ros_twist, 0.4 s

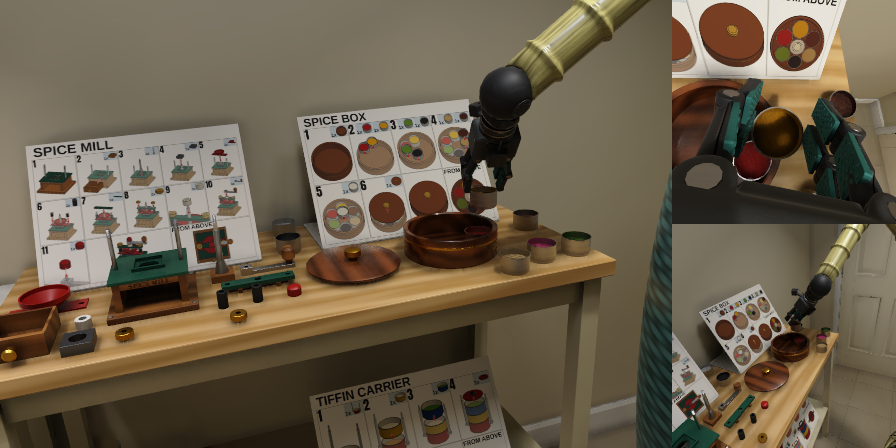R 689 -339 141, 51 -39 -77, -62 -78 -1, 52. Camera -13 548 426, 77 -56 -31, -61 -79 -7

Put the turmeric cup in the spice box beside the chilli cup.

twist: {linear: {x: -0.048, y: 0.182, z: -0.034}, angular: {x: 0.00, y: 0.00, z: 0.55}}
gripper: {position: 0.047}
